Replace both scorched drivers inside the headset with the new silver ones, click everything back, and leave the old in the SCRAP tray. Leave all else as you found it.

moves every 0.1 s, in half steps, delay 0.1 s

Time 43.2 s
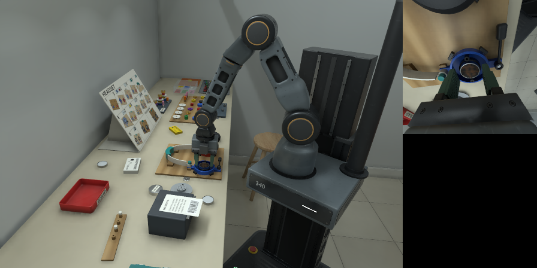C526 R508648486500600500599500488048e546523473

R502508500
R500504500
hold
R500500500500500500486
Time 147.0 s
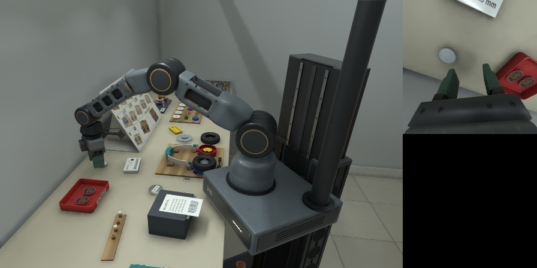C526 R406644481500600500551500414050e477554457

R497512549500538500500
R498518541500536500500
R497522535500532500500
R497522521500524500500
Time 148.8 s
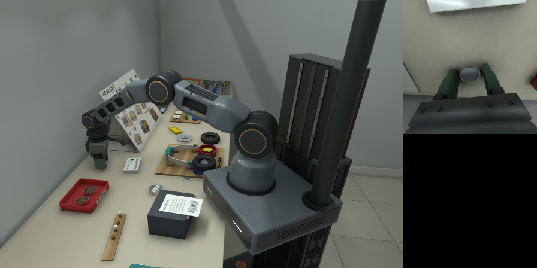C526 R406654493500600500516500401050e475565465

hold
hold
hold
hold
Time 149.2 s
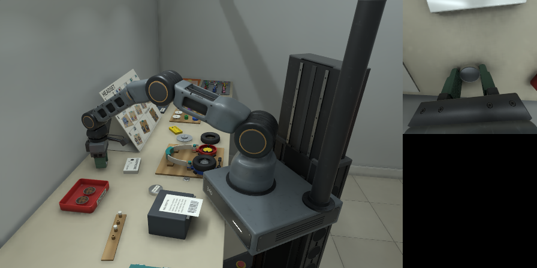C526 R406654493500600500516500401038e475565465

hold
R500500500500500500494
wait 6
R502480500500496500500
R509458503500490500500
R529438508498480500500
R555434514498472500500
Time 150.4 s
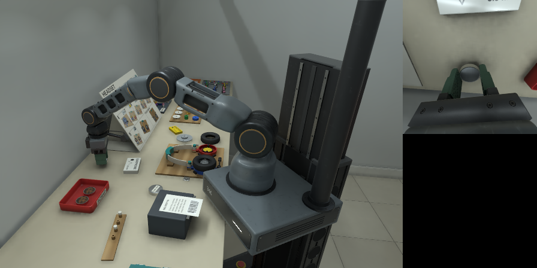C526 R407649494500600500521500402038e476562464

R580450522500466500500
R599472526500464500500
R609488528500464500500
R612496530500464498500
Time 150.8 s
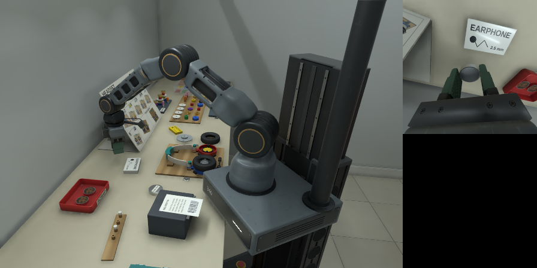C526 R425640498499600500544500410038e486545465

R612500530500464498500
R609500528500464498500
R609498528500466500500
R611500528500464500500
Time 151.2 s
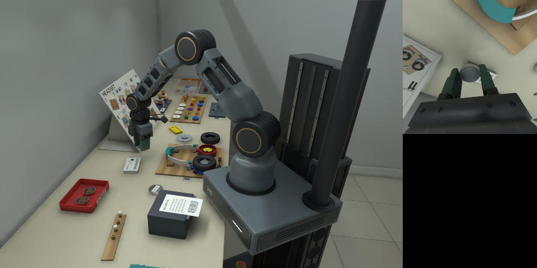C526 R448640504500600500566500425038e498534468

R609500528500464498500
R610500530500464498500
R608500530500464500500
R609500528500464500500
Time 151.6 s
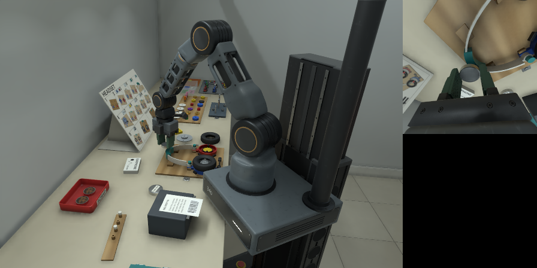C526 R471640510500600500583500444038e510527470

R611498528500464500500
R610498530500464498500
R610500532502464498500
R605506529502464500500
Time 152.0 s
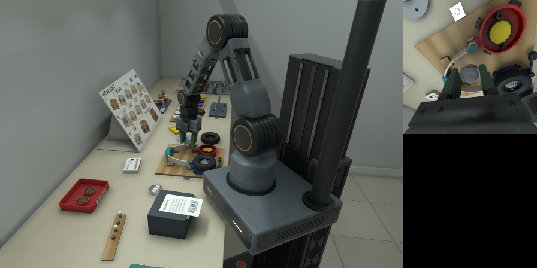C526 R495640516500600500595500467038e521523472

R591518525500470500500
R572530520500476498500
R540538512500486498500
R515538504
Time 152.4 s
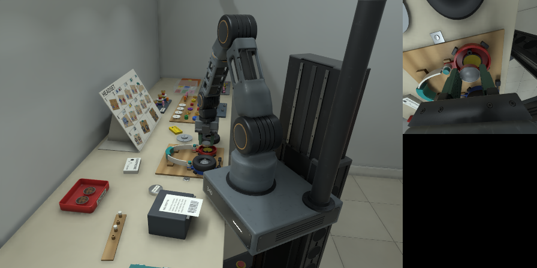C526 R512644521500600500599500487038e529523476

R500524502
R498508500
hold
hold
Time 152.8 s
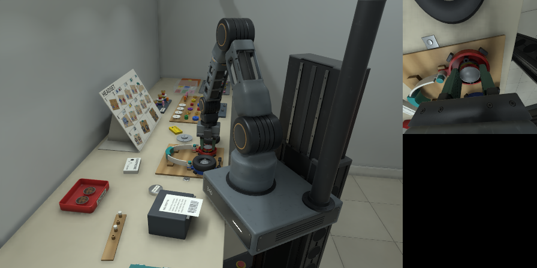C526 R513648521500600500599500488038e528526480

R498504500
R498506500
R500508500
R500506500
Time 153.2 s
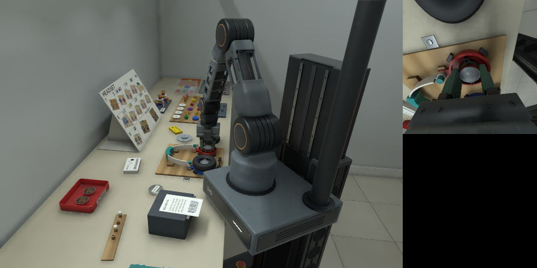C526 R513649521500600500599500488038e528527481

R500504500
hold
hold
hold
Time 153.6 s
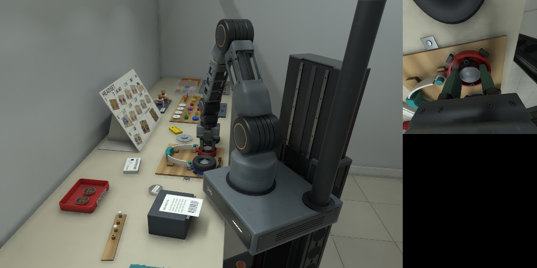C526 R513650521500600500599500488038e528527481

hold
R500500500500498500510
R500500500500500500505
R500500500500500500500
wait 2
